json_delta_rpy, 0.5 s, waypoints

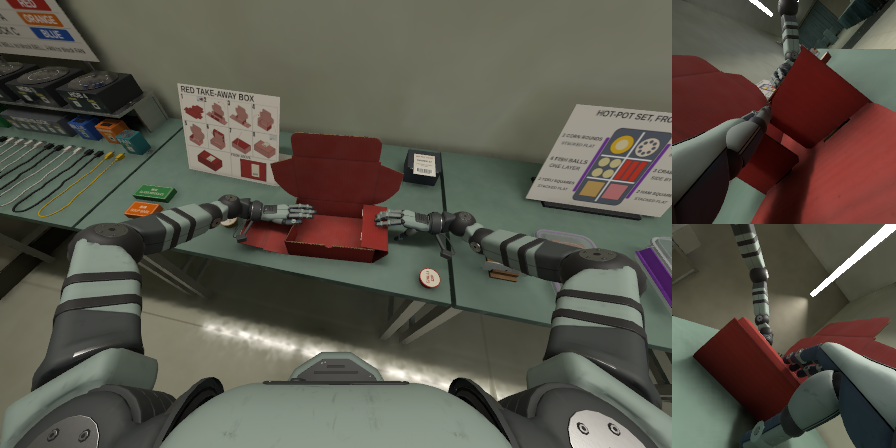R 506 -157 872, 10 71 -70, 9 69 72, 81, tips 13 -11 103, 18 89 104, 3 90 106, -11 90 102. L 552 136 830, 7 -48 -88, -9 87 -48, 22, tips 39 -89 62, 22 -120 81, 4 -127 88, -15 -120 83. Base. Head 0 54. Camera 126 -1 1431, 59 0 -81, 0 -100 0

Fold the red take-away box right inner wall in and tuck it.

{"right": {"position": {"x": 6.3, "y": 48.8, "z": 38.6}, "rotation": {"roll": 3.1, "pitch": -0.3, "yaw": 0.0}, "thumb": {"thumb_x": 0.2, "thumb_y": -0.3, "thumb_z": 0.8}, "index": {"index_x": 0.0, "index_y": 0.1, "index_z": 0.0}, "middle": {"middle_x": 0.1, "middle_y": -0.2, "middle_z": 0.1}, "ring": {"ring_x": 0.1, "ring_y": -0.7, "ring_z": 0.0}}, "left": {"position": {"x": -1.3, "y": 0.8, "z": -6.8}, "rotation": {"roll": 0.4, "pitch": 0.9, "yaw": 0.1}, "grip": 0.28, "thumb": {"thumb_x": 2.8, "thumb_y": 1.1, "thumb_z": 0.1}, "index": {"index_x": 0.1, "index_y": -0.1, "index_z": -0.1}, "middle": {"middle_x": 0.2, "middle_y": -1.9, "middle_z": -3.9}, "ring": {"ring_x": -0.9, "ring_y": -0.5, "ring_z": -0.4}}, "base": {"forward": 0.0, "left": -0.1, "turn_left": 0.0}}
